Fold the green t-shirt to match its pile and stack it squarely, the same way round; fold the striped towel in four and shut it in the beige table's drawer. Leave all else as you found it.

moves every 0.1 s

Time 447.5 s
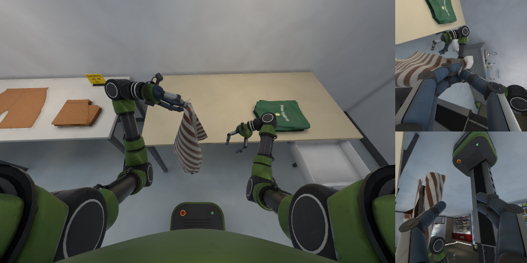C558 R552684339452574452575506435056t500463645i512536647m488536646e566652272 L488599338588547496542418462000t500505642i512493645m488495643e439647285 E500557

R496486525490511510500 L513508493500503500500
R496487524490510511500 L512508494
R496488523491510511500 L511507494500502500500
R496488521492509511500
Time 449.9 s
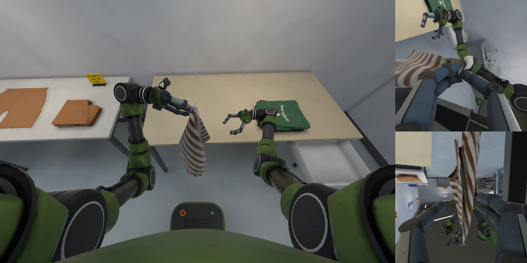C558 R546671364415529455548505413058t500462645i512537646m488537646e574641292 L493602336588547493541418460000t500505642i512493645m488495643e442648283 E500557

hold
hold
hold
hold
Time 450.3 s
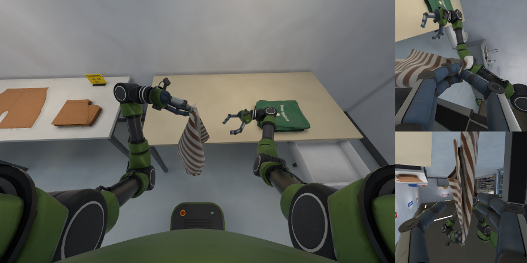C558 R546671364415529455548505413058t500462645i512537646m488537646e574641292 L493602336588547493541418460000t500505642i512493645m488495643e442648283 E500557

hold
hold
hold
hold
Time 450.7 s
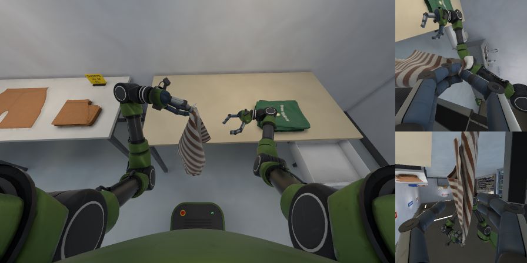C558 R546671364415529455548505413058t500462645i512537646m488537646e574641292 L493602336588547493541418460000t500505642i512493645m488495643e442648283 E500557

hold
hold
hold
hold
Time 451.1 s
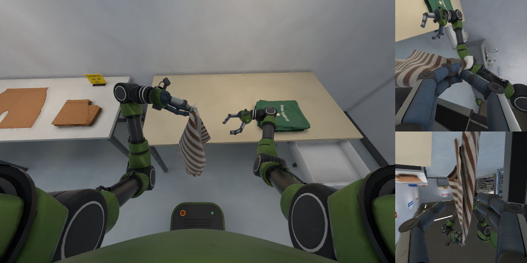C558 R546671364415529455548505413058t500462645i512537646m488537646e574641292 L493602336588547493541418460000t500505642i512493645m488495643e442648283 E500557

hold
hold
hold
hold
